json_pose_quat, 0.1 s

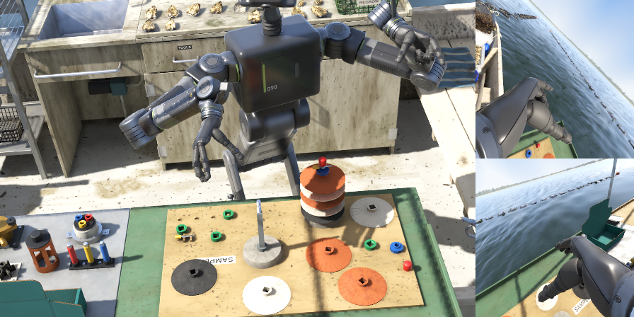R 505 -353 411, 72 25 -65, 36 -93 4, 96, tips 15 -12 123, 21 106 124, 4 106 125, -13 107 122, -28 104 102. L 469 252 544, 85 -48 -23, -48 -87 5, 72, tips 15 12 123, 15 -105 124, 6 -44 74, -10 -40 66, -21 -39 60. Base. Camera 1807 -693 1538, -74 22 -64, 34 94 -8
{"right": {"position": [0.505, -0.353, 0.411], "rotation": [0.061, -0.890, -0.177, -0.416], "gripper": 0.096, "thumb": [0.015, -0.012, 0.123], "index": [0.021, 0.106, 0.124], "middle": [0.004, 0.106, 0.125], "ring": [-0.013, 0.107, 0.122], "little": [-0.028, 0.104, 0.102]}, "left": {"position": [0.469, 0.252, 0.544], "rotation": [0.173, 0.762, -0.182, 0.597], "gripper": 0.072, "thumb": [0.015, 0.012, 0.123], "index": [0.015, -0.105, 0.124], "middle": [0.006, -0.044, 0.074], "ring": [-0.010, -0.040, 0.066], "little": [-0.021, -0.039, 0.060]}, "base": [0.000, 0.000, 0.000]}

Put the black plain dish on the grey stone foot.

{"right": {"position": [0.499, -0.355, 0.402], "rotation": [0.069, -0.899, -0.159, -0.402]}, "left": {"index": [0.015, -0.106, 0.124], "middle": [0.006, -0.044, 0.075], "ring": [-0.011, -0.040, 0.067], "little": [-0.021, -0.039, 0.059]}}
